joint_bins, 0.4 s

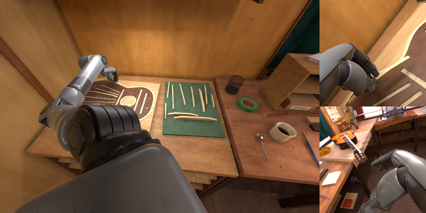R joints -40 60 64 118 -84 63 -129, 416 -426 1244, 47 60 -65, 77 -64 -3, 96, tips 17 -13 122, 29 106 123, 6 107 125, -18 107 121. L joints -40 50 55 75 75 -55 -26, 141 836 940, 2 6 -100, -82 -57 -5, 2, tips 17 -38 124, 24 -57 124, 6 -56 125, -13 -42 57. Torso joints 724. Base. Head 62 48. Camera 86 70 1476, 31 59 -75, 89 -46 0

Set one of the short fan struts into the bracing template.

128 128 128 128 128 128 128 255 128 128 128 128 128 128 128 128 128 128 128 128 133 129 133 100 141 126 94 0 128 128 128 128 128 128 128 128 128 128 128 128 128 128 128 128 128 128
